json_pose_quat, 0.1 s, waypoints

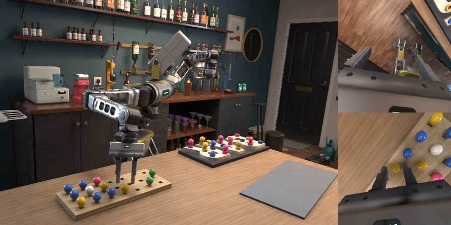R 238 -740 68, 13 -35 -93, -94 -34 0, 37. L 314 254 284, 0 0 -100, 0 -100 0, 110. Base. Camera 619 -1512 473, -30 93 -20, 95 31 6
{"right": {"position": [0.238, -0.740, 0.068], "rotation": [0.108, 0.803, -0.564, 0.158], "gripper": 0.037}, "left": {"position": [0.314, 0.254, 0.284], "rotation": [0.000, 1.000, 0.000, 0.000], "gripper": 0.110}, "base": [0.000, 0.000, 0.000]}

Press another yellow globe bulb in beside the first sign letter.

{"right": {"position": [0.238, -0.740, 0.048]}, "left": {"position": [0.314, 0.253, 0.284]}}
